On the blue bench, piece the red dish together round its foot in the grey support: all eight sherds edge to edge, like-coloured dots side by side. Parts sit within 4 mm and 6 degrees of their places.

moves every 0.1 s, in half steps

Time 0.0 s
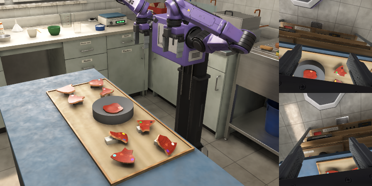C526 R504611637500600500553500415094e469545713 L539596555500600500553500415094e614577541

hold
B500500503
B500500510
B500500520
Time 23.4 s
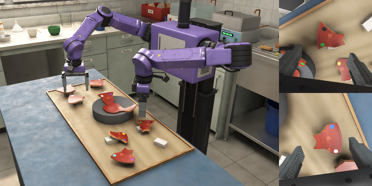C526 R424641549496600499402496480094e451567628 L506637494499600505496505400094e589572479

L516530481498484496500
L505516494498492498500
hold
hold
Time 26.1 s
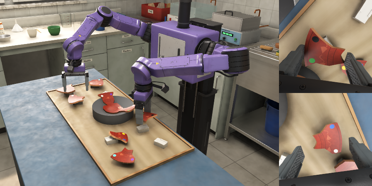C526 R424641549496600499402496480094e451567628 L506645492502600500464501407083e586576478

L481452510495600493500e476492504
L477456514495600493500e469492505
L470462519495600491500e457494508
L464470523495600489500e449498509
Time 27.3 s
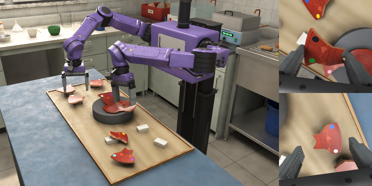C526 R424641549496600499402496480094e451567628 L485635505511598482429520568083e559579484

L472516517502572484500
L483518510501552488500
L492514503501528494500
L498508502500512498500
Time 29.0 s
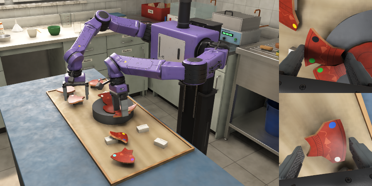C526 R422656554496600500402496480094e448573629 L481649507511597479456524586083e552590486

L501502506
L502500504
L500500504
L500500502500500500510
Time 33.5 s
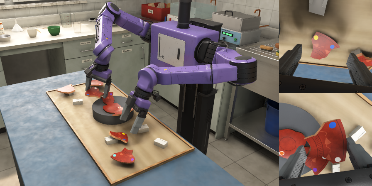C526 R451638535479597507409477533083e462560611 L490645476461590482544501410094e594584476

hold
R500518500 L490520497500500500497
R498536500 L481538492502500498500
R496548502502500498500 L475552488
R496546500 L475548488
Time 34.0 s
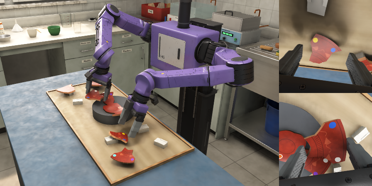C526 R450643535479597508408477533083e462562610 L487650475462591482544501410091e590585476

R498536500 L481542492
R504524500 L486530495500500500500
R506512503 L492520497e490514499
R506506503 L494512497
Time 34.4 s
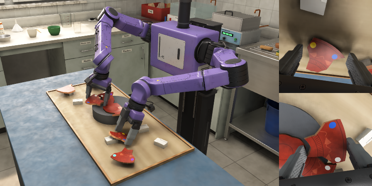C526 R450648535479597508408478533083e461565609 L484657474462591483544501410091e586587476

R506502501 L496508498
R506502501 L498504500500500500480
R506500501
R506500503
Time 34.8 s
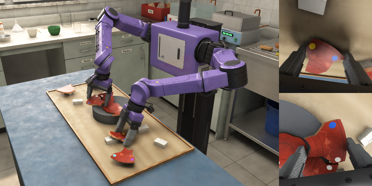C526 R451649535479597508408478533083e461565609 L484658474462591483544501410077e586588475

hold
R502500500500500500510
R500500500500500500507 L500498500
L502496500
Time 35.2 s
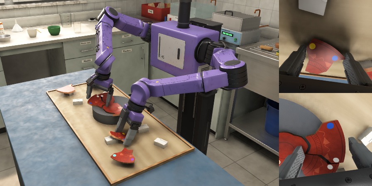C526 R452649535479597508408478533090e461565609 L484658474462591483544501410077e586588475

L502488500
L504478502
R506500499 L504466502
R510500497 L502456500
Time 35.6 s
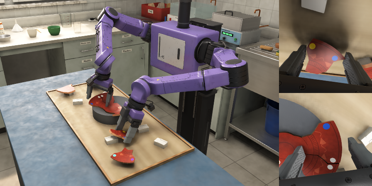C526 R452649535479597508408478533090e461565609 L484655474462591483544501410077e587587475

R515500495 L500456500
R515500495 L500460500
R513500495 L500474502
L500484502
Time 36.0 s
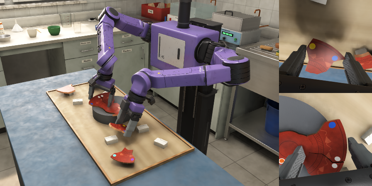C526 R454649534479597508408478533090e462565608 L484648474462591483544501410077e588584476

hold
L500496500
hold
hold
hold
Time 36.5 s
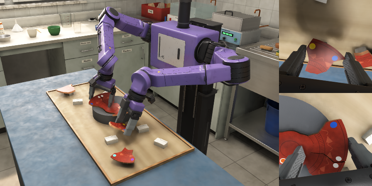C526 R455649534479597508408478533090e462565607 L484647474462591483544501410077e588584476

R498476502 L500486502496512498500
R489450507498502498500 L498470504490524495500
R465428527496508496500 L493454507483542492500e494492501
R437424552495514493504 L487450515475554488500e486490503
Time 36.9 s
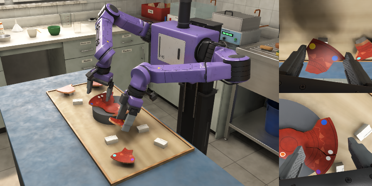C526 R451640536481598507409479536090e461562611 L484641475462591483527494404077e587583476

R408442576495520491500 L478456524471564485500
R391468588495522489500 L471462531471566485500
R382488595495522489500 L464472537471566485500
R382496597495522489500e470506584 L462480537473566485500
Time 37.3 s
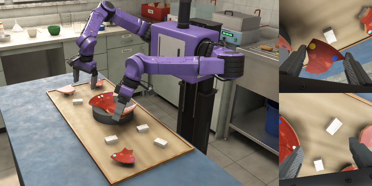C526 R432634552488599506414487549094e455560627 L478635480464591482485475404077e582580477

R384500599495522489500 L462488539471566485500e453496508
R384502598497522490500 L462492541473566485500e451500509
R387512594497522490500 L462496543473566485500e451500511
R395522587497520492500 L460498542473566485500e451500513
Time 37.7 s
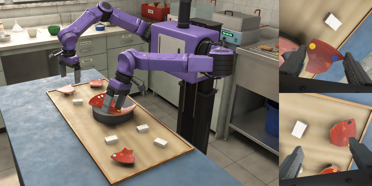C526 R411635569496600504420494560094e451563640 L471634488465592481445464424077e573579479

R424536565499516494500 L460500540473568485500e453502514
R454542540500512496500 L462500541473568485500e452502516
R480530516500506498500 L462498541473566485500e452502518
R494514503 L462500541473566485500e450504519
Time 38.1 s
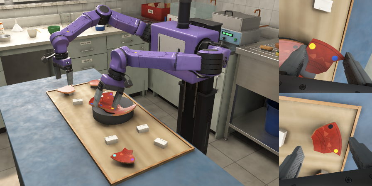C526 R402642576499600504425497566094e448568643 L464634495466592480417461461077e564579481

R500502500 L462500541473566485500e450504521
L462500543473568483500e450504523
L462498543473568483500e451502526
L460498540473566483500e451504528
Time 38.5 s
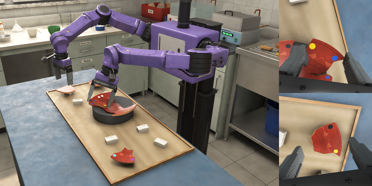C526 R402642577499600503425497566094e448568643 L457634503467592479406468506077e555580486

L462500541475566484500e453508528
L462500541475566484500e453510530
L462500543475568484500e455506532
L462502541475566484500e457512532
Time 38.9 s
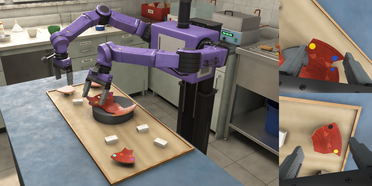C526 R403642576499600503425497566094e448568643 L450634510468592478414482548077e546581491

L469506535481554488500
L477512526485540491500
L487510513492524495500
L495506506496510498500
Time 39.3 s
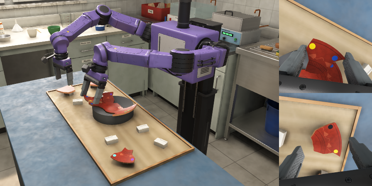C526 R402642576499600503425497566094e448568643 L446636514469592478427491568077e541583495

hold
hold
hold
R503522506 L500518498505500488500
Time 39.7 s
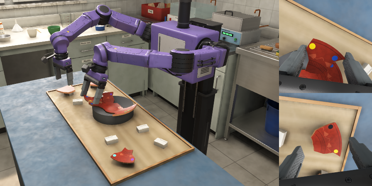C526 R403642576499600503425497566094e448568643 L446636514469592478427492568077e541583495

R507544511502500500500 L500538498510498479500
R509558513 L498552500512498477500
R505558511 L498550500507498485500
R503548508 L500540502505500492500
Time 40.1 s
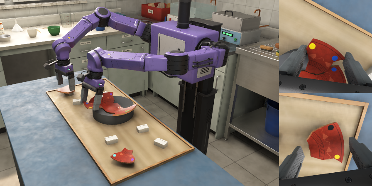C526 R404652579499600504425496566094e447571644 L445645514481597483426497567077e537587499

R503536506 L504524502
R502522502 L506510505
R502514500 L507498507e502504496
R500508500 L507486509e500496498
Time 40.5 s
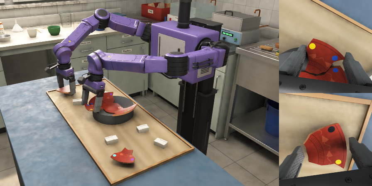C526 R404656579499600504425496566094e446573644 L446646515481597484426497567077e537588499

R500504500502500500481 L507478509e500496498
L505482509e500490500
Le500496500
hold
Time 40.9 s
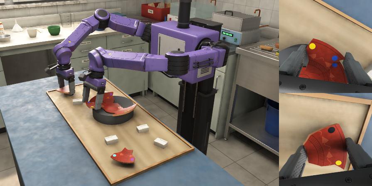C526 R404656579499600505425496566081e446573644 L447644516481597484426497567077e537587499

R500498500500500500493 L502500502500500500510
R500488500500500500504 L502500502500500500507
R500476500
R500464500
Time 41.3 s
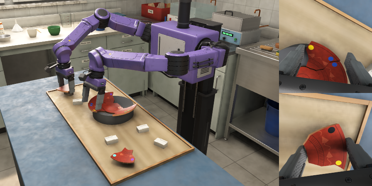C526 R404654579499600505425496566081e447573644 L447644517481597484426497567084e537587499

R502456500
R500456500
R500460500
R500472500
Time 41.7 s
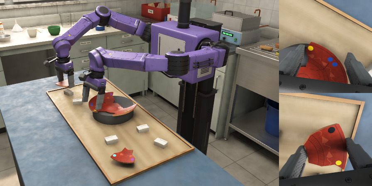C526 R404646579499600505425496566081e448569645 L447644516481597484426497567084e537587499

R502482500
hold
hold
hold
R502480496498492500500 L502478498500496500500
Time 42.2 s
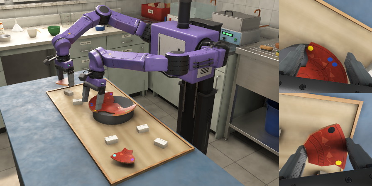C526 R404645579499600505425496566081e448568645 L447644517481597484426497567084e537587499

R507460491498484500500 L505456490502488500500
R521444470496468500500 L519444466508470503500
R539444445494454501500 L536452439514452503510e539474468
R556458421494442501500 L548470414516438504500e552484457
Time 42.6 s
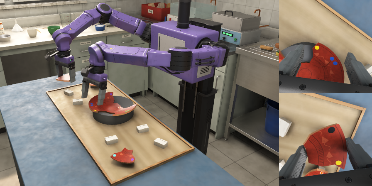C526 R407637575498600502414497552081e449565644 L450636512482597485416493555094e540582496

R565478408494438501500 L553486405518430504500e552490457
R568492402494436503500 L556498401516428504500e554490459
R568498402494436503500 L555500403516428502500e554492463
R569500404494436503500 L555500403514428501500e553496467
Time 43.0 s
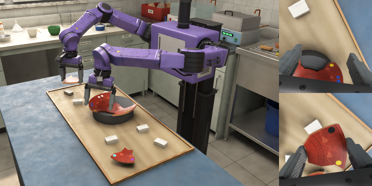C526 R419634557496600498401496514081e451564636 L460634494486598488402487512094e551580488

R571498404493436505500 L555500403514428501500
R572498402493436505500 L556500401514428501500
R570498402493436507500 L556500401514426501500
R568500402493436507500 L556498401512426499500e536496483
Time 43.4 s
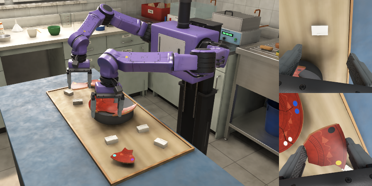C526 R432634540495600493404493474081e453564624 L470634476489599492407487466094e559579484

R569500404493438507500 L555500403510426499500e532500485
R570498402495438510500 L555500403510428497500e525502488
R570498402495436512500 L553504405510428497500e521502492
R570498402495436512500 L551512408508430497500e515504495
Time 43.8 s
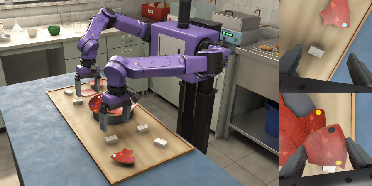C526 R444634522493599487422487439081e458566611 L480634458494600495432492427094e565579481

R567500404495438512500 L548524416506434497500e509510495
R565500406495440512500 L536532437504448498500
R560502413497444514500 L522536462504464498500
R549510432497456510500 L510526483502480498500
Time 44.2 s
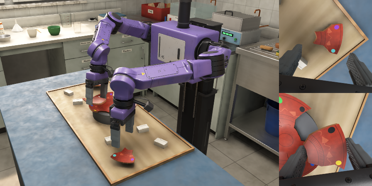C526 R456634505492598482452480415081e467570598 L487640446497600497461496408094e566581480

R532518455497470508500
R514514477 L500502502
R505508492498494502500
R500500500
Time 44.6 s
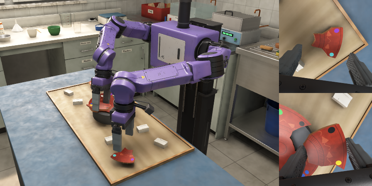C526 R461637499491598480465478409081e471573593 L487641445497600498465497407094e565582481

hold
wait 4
R498498502
hold
hold
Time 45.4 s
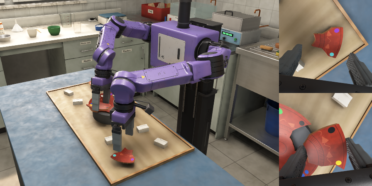C526 R460637499491597480465478409081e470573593 L487641445497600498464497407094e565582481

hold
R502518502500502500500 L498522500500500502500
R504538504500504498500 L496544498
R504552504 L496558498
R502550502 L494556497502502500500
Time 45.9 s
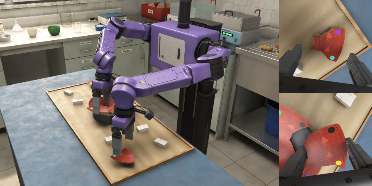C526 R461642499491598480463478410081e469575593 L487647445497600498465497407094e565584480

R502540504500502498500 L496546500
R505526507 L498536500
R509514513 L500524500
R510506519 L500516500
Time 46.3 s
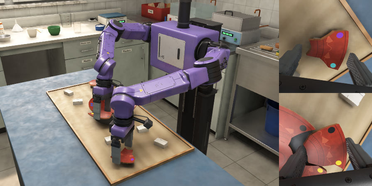C526 R462648500492598480462478410081e468578594 L486655445497600499464497407094e563587481

R510502523
R508502523 L500502500498500502478
R508504519
R507504515
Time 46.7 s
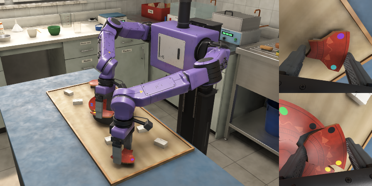C526 R463649504492598480462478410081e465576597 L486656445496600498464496407079e564588480

R505502509
R502502504500500500510
R502500502500500500507 L500498500
L500496500500500500504
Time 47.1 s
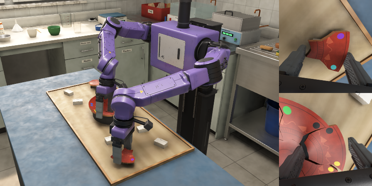C526 R464649505492598480462478410088e465575598 L486656445496600498464496407079e564587480

L500488500
R500500502 L500478502e502500498
R501500508 L500464502
R505500515 L502456500
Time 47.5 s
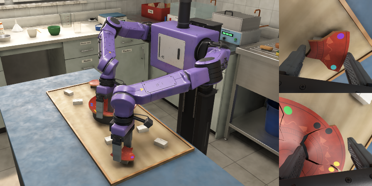C526 R464649506492598480462478410088e465575598 L486653445496600498464496407079e564587480

R506498517 L502454500
R506500519 L502462502
R505500515 L500474502
R503500510 L500484500
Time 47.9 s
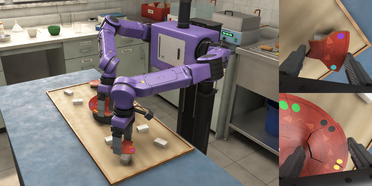C526 R465649509492598480462478410088e463574601 L486645445496600498464496407079e565584480

hold
hold
hold
hold
R498476500500502500500 L500480504500510498500
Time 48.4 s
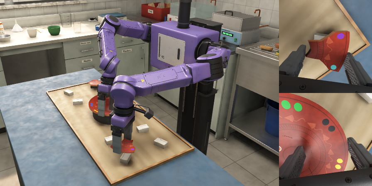C526 R465649509492598480462478410088e463574601 L486645445496600498464496407079e565584480

R496450504502506498500 L499462512502524498500
R487426533504514496500e497452532 L497448534502546498500
R477422572505524492506e482440561 L499448558502566496500
R467440611507532491500 L496460580504580496500
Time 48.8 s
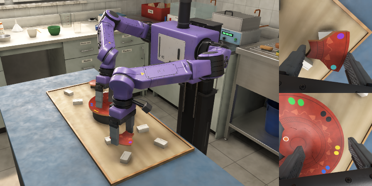C526 R464640512492598482457480412090e462567606 L486638448497600499447498415079e566581481

R463466637509536489500 L495476594504586496500e513500495
R460488649509538489500 L495492600506586497500
R460498651511538491500 L495498600506586499500
R462502651511538491500 L497500600508586499500
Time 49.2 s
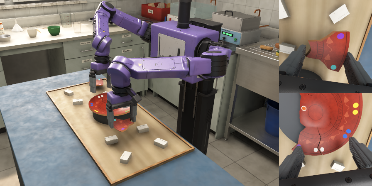C526 R456634539495599488435488425094e455560627 L485634467500600504408501460079e568581480

R462502651513538491500 L497500600508588501500
R461500653513540491500 L497498600508588501500e490510501
R461500653513540493500 L495498600508586503500e488516501
R461502653513538493500 L495500600510586503500e484518502
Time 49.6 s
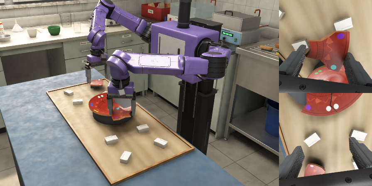C526 R448634566498600495419496442094e452559650 L484634485502600507401501515079e567582480

R462504651513538495500 L495500600510586503500e477516506
R462512647513538495500 L497500600510586505500e479516506
R467522635513536495500 L495498600512586505500e471518509
R476536602510528497500 L497498600511586507500
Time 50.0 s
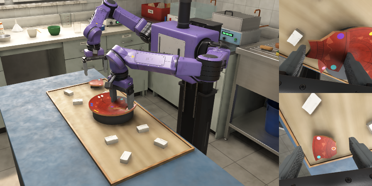C526 R441635592501600501407501462094e455563672 L483634503505599511423496564079e563585481

R486542563508518499500 L495498600513586507500
R493534529506510499500 L495500598513586509500
L495500596513586509500e460526518
L497500598513584509500e462532519
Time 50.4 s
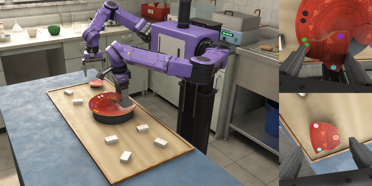C526 R440641600502600505405504470094e456567678 L482634521508598516468487594079e556588484

L497500600515584511500e456534524
L497502598515582511500e458532524
L495508592513578511500e459538528
L497516570511560509500e468534523
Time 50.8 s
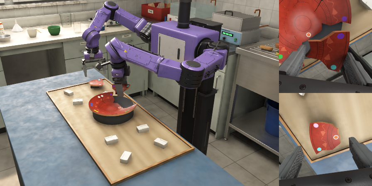C526 R440641601502600505405504471094e456567677 L481634539510598519520479596079e548594488

L497524548509542507500e480534516
L500520524506522505500
hold
hold
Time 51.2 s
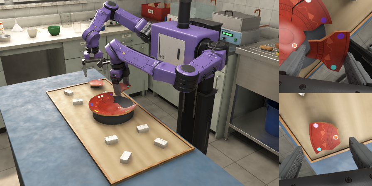C526 R440641600502600505405504470094e456567677 L481638545511597521539476589079e546599491

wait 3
L500500498
hold
L500500498
hold
hold
R501524506 L500518500500498500500
